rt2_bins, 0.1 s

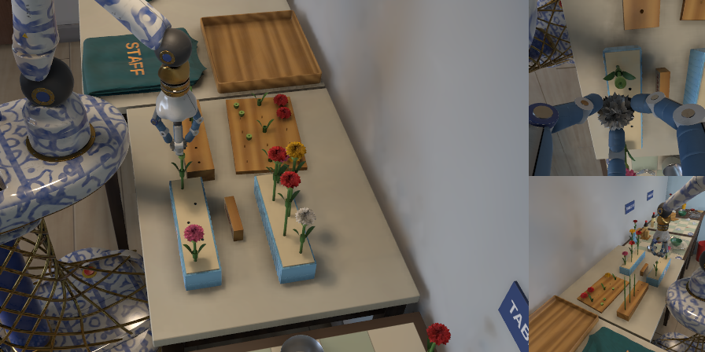R 266 -212 225, 0 1 -100, 57 -82 -1, 35, tips 0 -25 147, 21 13 146, -23 13 146. Base. Camera -184 -1195 1225, 40 57 -72, 84 -54 4

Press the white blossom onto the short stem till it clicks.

0 129 128 127 128 128 128 219 128 128 128 128 128 128 128 128 128 128 128 128
